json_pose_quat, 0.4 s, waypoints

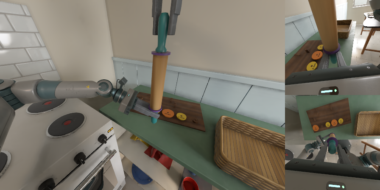R 483 -45 428, 1 0 -100, -68 -74 -1, 42. L 485 -49 106, -12 -90 -42, -99 13 0, 25. Base. Head 2 31. Camera 145 4 411, 85 3 -52, 4 -100 0
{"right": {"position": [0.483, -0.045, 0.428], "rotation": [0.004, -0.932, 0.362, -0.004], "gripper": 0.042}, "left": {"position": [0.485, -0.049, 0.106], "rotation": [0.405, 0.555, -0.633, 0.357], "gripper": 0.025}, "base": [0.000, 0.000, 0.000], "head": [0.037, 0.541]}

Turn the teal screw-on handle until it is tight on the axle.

{"right": {"position": [0.483, -0.046, 0.428], "rotation": [0.002, -0.993, -0.120, -0.004], "gripper": 0.016}, "left": {"position": [0.485, -0.049, 0.108], "rotation": [0.406, 0.555, -0.632, 0.358], "gripper": 0.000}}
